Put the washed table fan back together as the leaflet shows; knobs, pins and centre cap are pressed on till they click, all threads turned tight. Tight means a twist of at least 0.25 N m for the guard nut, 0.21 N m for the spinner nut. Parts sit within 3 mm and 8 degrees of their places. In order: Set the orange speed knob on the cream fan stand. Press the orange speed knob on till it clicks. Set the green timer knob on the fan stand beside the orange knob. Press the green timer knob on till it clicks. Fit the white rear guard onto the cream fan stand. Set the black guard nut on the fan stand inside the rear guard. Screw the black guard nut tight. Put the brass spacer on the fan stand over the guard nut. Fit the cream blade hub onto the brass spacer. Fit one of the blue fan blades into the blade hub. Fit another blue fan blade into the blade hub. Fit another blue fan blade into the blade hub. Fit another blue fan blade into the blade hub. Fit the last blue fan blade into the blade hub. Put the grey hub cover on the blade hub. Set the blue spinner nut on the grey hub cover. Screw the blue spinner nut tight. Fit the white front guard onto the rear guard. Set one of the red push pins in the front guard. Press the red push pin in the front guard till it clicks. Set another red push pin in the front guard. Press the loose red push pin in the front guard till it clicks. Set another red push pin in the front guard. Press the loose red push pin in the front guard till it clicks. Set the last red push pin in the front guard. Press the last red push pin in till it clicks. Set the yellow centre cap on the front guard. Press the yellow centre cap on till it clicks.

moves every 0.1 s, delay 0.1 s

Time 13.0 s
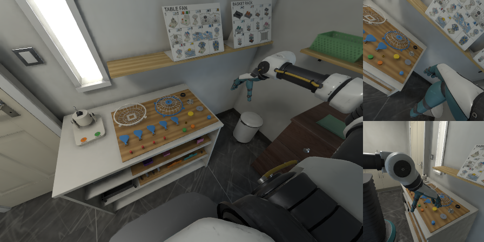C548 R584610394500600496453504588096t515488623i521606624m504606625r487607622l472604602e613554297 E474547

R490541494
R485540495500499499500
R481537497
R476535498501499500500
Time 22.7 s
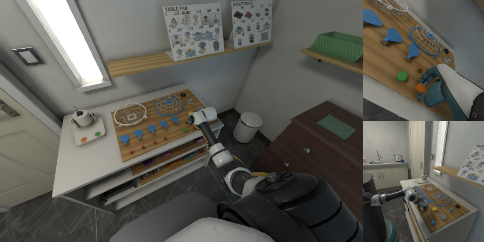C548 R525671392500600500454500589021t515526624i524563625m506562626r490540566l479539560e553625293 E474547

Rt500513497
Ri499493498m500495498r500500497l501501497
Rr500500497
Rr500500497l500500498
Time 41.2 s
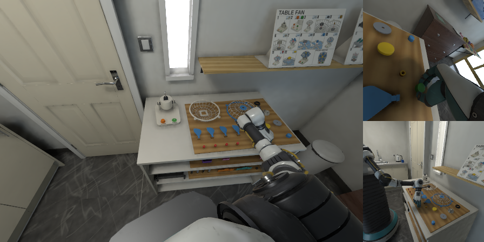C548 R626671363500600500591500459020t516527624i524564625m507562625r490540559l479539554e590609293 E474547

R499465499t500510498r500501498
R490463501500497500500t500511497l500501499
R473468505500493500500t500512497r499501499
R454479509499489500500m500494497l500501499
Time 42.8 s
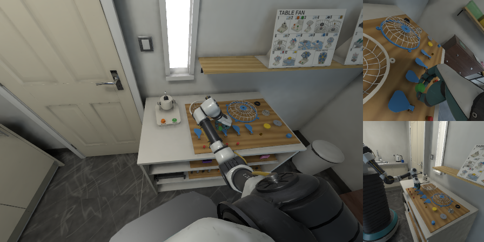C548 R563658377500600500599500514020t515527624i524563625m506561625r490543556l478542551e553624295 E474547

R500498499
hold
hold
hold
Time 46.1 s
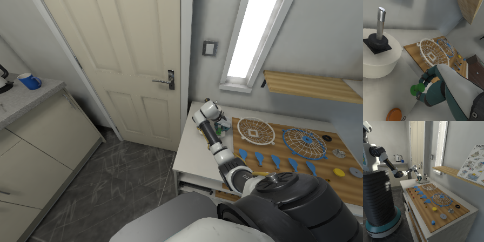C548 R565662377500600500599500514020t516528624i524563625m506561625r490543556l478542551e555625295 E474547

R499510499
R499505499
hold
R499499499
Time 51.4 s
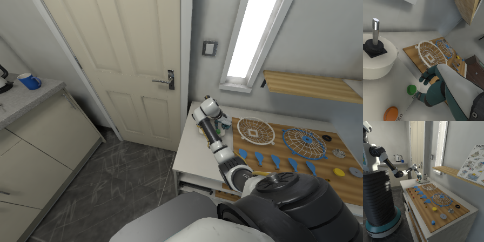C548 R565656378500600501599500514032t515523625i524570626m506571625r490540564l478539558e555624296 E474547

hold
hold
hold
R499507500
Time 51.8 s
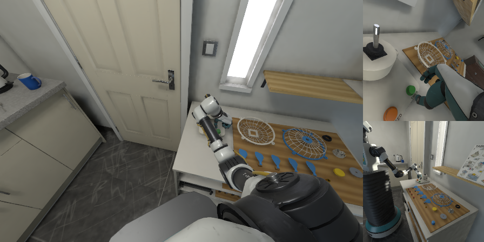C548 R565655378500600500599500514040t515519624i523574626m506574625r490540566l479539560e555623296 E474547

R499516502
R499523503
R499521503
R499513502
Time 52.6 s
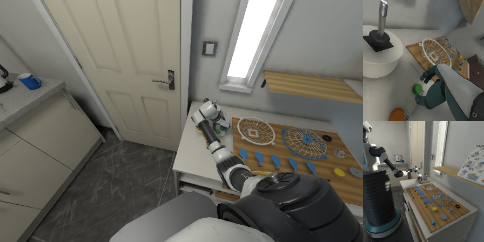C548 R565664379500600500599500514039t515520624i523573626m506573625r490540566l479539560e553624296 E474547

Ri500494500m500495500
Rt500504500i500494500m500495500
Rt500504500i500494500m500495500
Rt500504500i500494500m500495500
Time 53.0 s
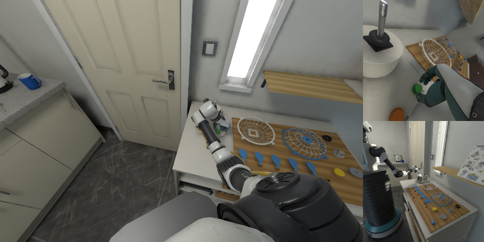C548 R565664379500600500599500514024t515526624i523565626m506566625r490540566l479539560e553624296 E474547

Rt500504500i500494500m500495500
Rt500504500i500494500m500495500
Rt500504500i500494500m500495500
Rt500504500i500493500m500495500
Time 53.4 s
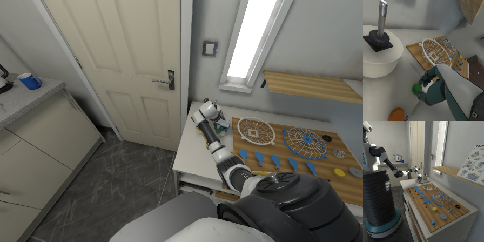C548 R565664379500600500599500514013t515531624i523558626m506560626r490540566l479539560e553624296 E474547

Rt500505500i500493500m500495500
Rt500505500i500494499m500495500
Rt500505500m500495500
Rt500505500m500495500
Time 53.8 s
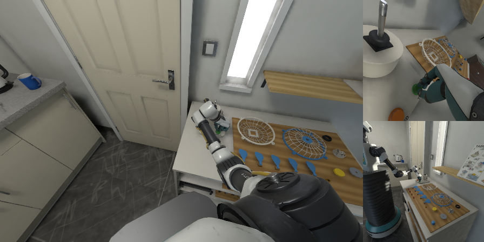C548 R565664379500600500599500514000t515537625i523550625m506554626r490540566l479539560e553624296 E474547

R500499499t500505500
R499503498t500505500
R499508498t500504499i500498500m500498499
R498512498t500509497i499495499m500495498r500500498l500501498
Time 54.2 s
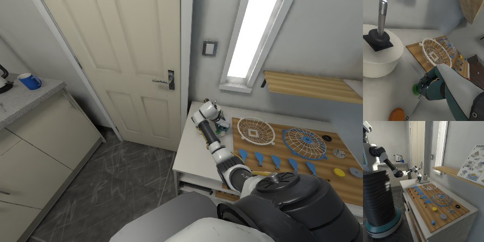C548 R565665379500600501599500514000t515541625i524551626m506551626r490540566l479539560e552624296 E474547

R499514498t501513495i498493497m500493496r500500497l501500497
R499519498t502511496m500494497l501501497
R500523498t502512495r500500497l501501497
Rt502513495m499494497r500500497
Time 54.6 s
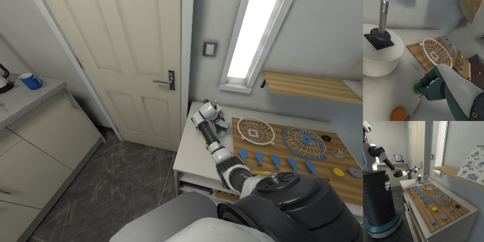C548 R565665381500600502599499514000t514542624i523549625m507549625r490540563l479539557e553624298 E474547

R500523498l500500498
R500502503499500500500r500500497l500500498
Rl500500498
hold
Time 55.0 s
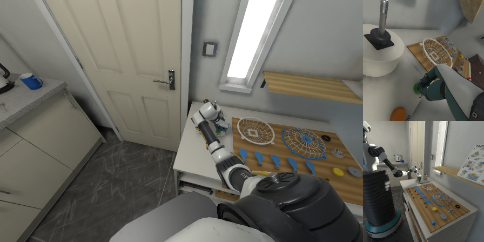C548 R565665381500600502599500514000t514543624i523549625m506549624r490540559l479540554e552624297 E474547

Rr500501498l500501498
R499502498r500501498
R499501498
R499500498r500501499l500501499
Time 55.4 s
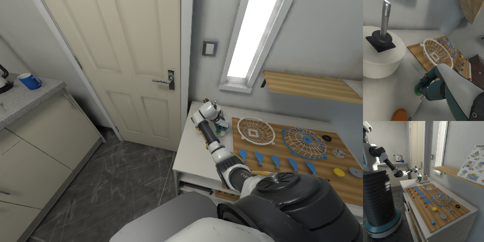C548 R565665381500600502599500514000t514543623i523549625m506549625r490541557l478541552e552624297 E474547

R499498498t502512496m500495498
R500489495t501502498i500503500m500503499r500500501l500500501
R500480493t500487501i501516501m500516501r500499504l500499503
R501472495t500477501i502520501m501520500r500499508l501498507
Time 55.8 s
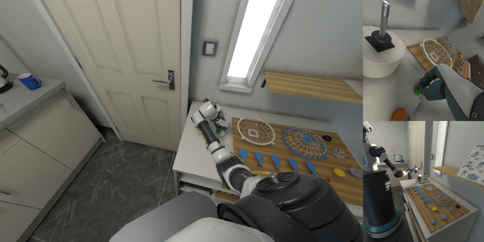C549 R565662379500600502599500514000t515542623i524554625m506554624r490541558l478541552e553624296 E474547

R500473497t500478501i500520500m500520501l501498506
R500482499m500512500
R499491499r500500502l500500502
Rt500498500
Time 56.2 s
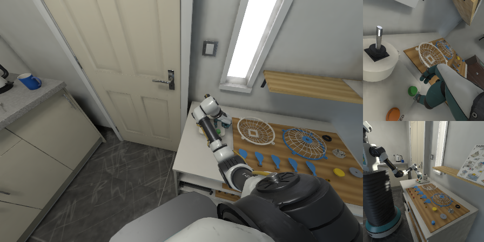C548 R565655379500600502599500514038t515520624i524573625m507574625r490540565l479539559e554623297 E474547

Rl500500501
Ri500501500
R499490502500496500500t500499500m500501500
R499477508500490500500i500501500
R498460516500483500500
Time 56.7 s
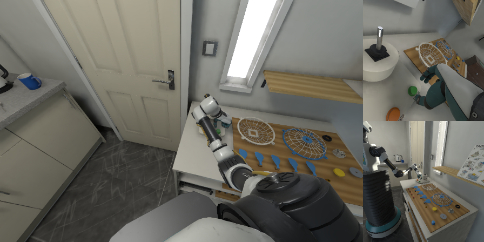C548 R564655379500600502599500515041t515519624i524574625m507575625r490540566l479539559e554623297 E474547

R496448522500478500500
R495440525500475500500
R495437526500473500500
R495445526500473500500
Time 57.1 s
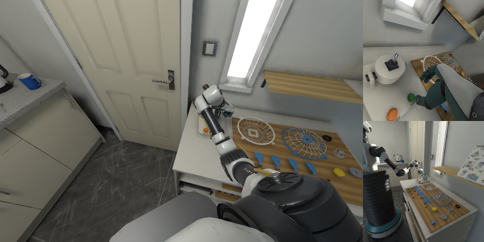C548 R563635388500600501590500544042t515519624i524575625m507575625r490540566l479539559e557617305 E474547

R495456528500474500500
R496474527500474499500
R496488527500472499500
R496502526500470499500
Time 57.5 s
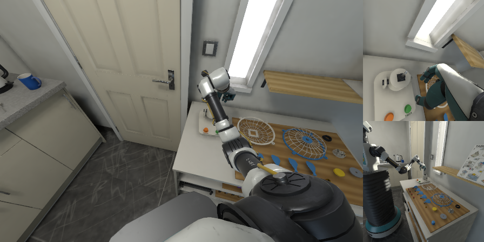C549 R562621399500600501570500572042t515519624i524575625m507575625r490540566l479539559e559611311 E474547

R495509527500469500500
R495513527500470500500
R495514526500472500500
R496511519501479500500
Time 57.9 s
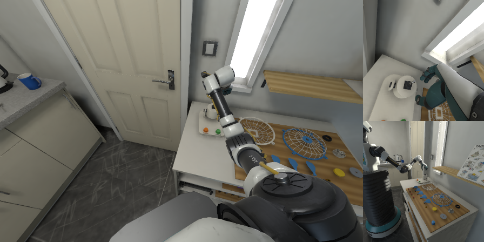C549 R560624408500600500541500591042t515519624i524575625m507575625r490540566l479539559e561608313 E474547

R498506510
hold
hold
hold
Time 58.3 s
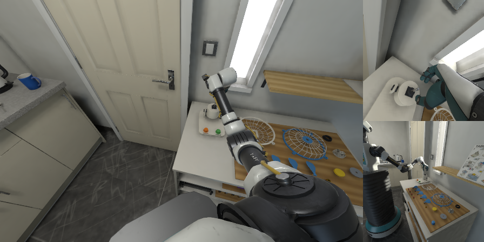C549 R559627413500600500524500597042t515519624i524575625m507575625r490540566l479539559e561607314 E474547

R500498498500500500500
hold
R500504499
R499512499
R499520499
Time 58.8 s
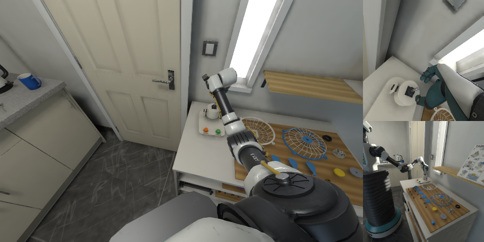C549 R559628413500600500524500597042t515519624i524575625m507575625r490540566l479539559e562607314 E474547

R500522499
R500522499
R500522498
R499521498
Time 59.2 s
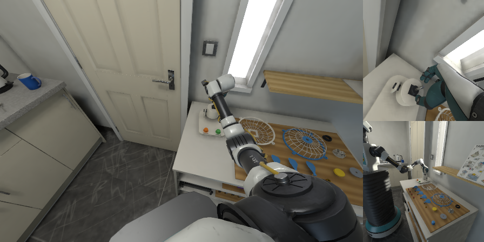C549 R559637413500600500524500597042t515519624i524575625m507575625r490540566l479539559e561610311 E474547

R499520499
R499515499
hold
hold
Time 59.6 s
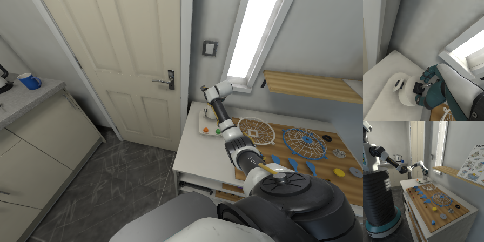C549 R559645413500600500524500597042t515519624i524575625m507575625r490540566l479539559e560611310 E474547

Rt500501500i500499500m500499500
Rt500505500i500495500m500495500
hold
Rt500504500i500495500m500495500
Rt500503500i500495500m500495500
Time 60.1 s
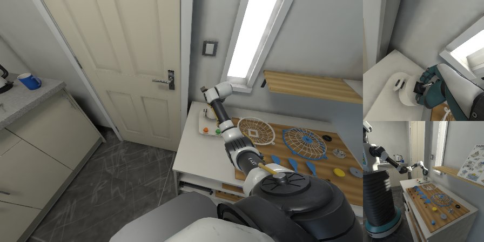C549 R559645413500600500524500597033t515523624i524571625m507571625r490540566l479539559e560611310 E474547

Rt500503500i500495500m500495500
Rt500503500i500495500m500495500
Rt500504500i500495500m500495500
Rt500504500i500499500m499500500
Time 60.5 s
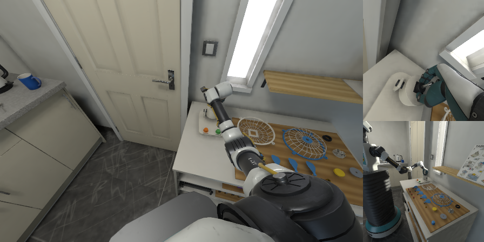C549 R559645413500600500524500597025t515526624i524565626m507566626r490540566l479539559e560611310 E474547

Rt499500500i500499500m500499500
Rt500506498i499496498m500496498r500500499l500500499
Rt501512497i499492498m500492497r500500497l500500497
Rt502516495i498490497m499490496l501500497
Ri499491498r500500497
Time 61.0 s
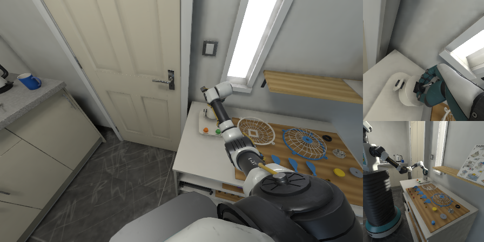C549 R559645413500600500524500597022t515527624i524564625m507565625r490540565l479539558e560611310 E474547

Rt501516496r500500497l501501498
Rm500490496l500500498
Rr500500497l500500498
Rr500500497l500500498
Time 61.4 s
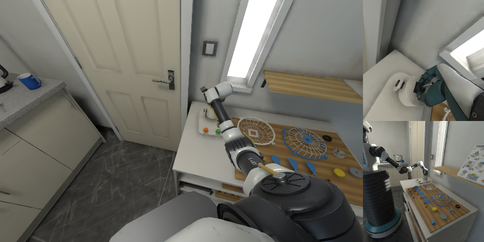C549 R559645413500600500524499597021t515528624i524563625m507565625r491540560l479540555e560611310 E474547

R499498497
R498499491r499501498l500501498
R496498485
R495499480t501513496i498489497r500501498l500501498
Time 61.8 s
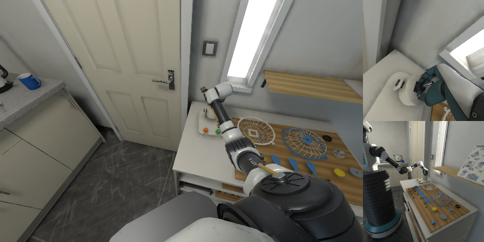C549 R559645412500600501524499597020t515532624i525567626m507566626r490541558l479541552e561612308 E474547

R494499479t501510497i497486496m499488496r500501499
R495499483i497484495m499486495l500501499
Ri497486496r499502499
R498499493i497484495
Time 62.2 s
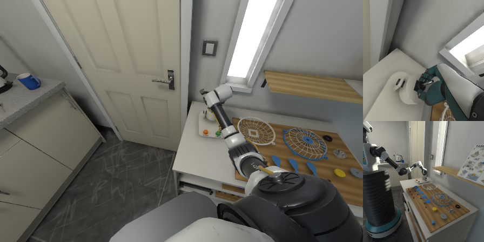C549 R558644407500600501524499597020t516533623i525568626m506567626r490542556l478542551e564615304 E474547

Rt501508497
Rm500488495
Rt501505499i499493499m500495498
Rt500501500i500502500m500501500
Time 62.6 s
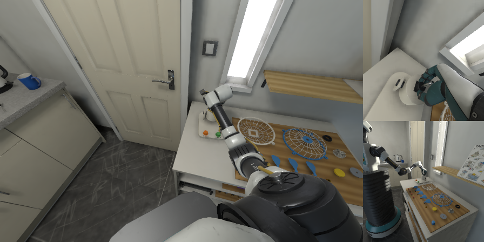C549 R558645407500600501524499597020t515531623i525566626m506565625r490543556l478542551e564615305 E474547

Rt500499500i500504500m500504500
Rt500497500i500505500m500505500
Rt500494500i499506500m500506500r500498502l500499502
Rt500494501i499503500r500499504l500499503
